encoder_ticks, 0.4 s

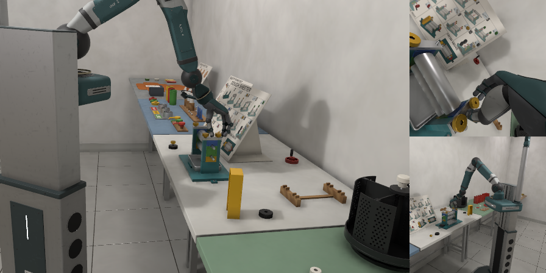R joints 52 43 120 -20 -15, 384 -401 1021, -10 -13 -99, 77 -64 0, 33, tips 15 23 124, 21 70 126, 4 71 126. Torso joints 849. Base. Camera -944 -892 1389, 89 37 -26, 39 -92 6
2636,2536,3408,1816,1873,33,15,23,124,21,70,126,4,71,126,849,0,0,2048

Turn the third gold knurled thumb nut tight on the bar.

2625,2539,3425,1767,1734,18,15,30,124,21,62,125,4,62,125,849,0,0,2048
